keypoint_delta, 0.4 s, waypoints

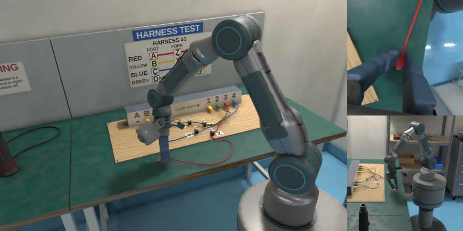R -74 643 838, 0 96 -27, 0 -27 -96, 17. Base. Camera 679, -3 47 88, 100 7 0

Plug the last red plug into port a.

R474482582485498498461500512 B500500500
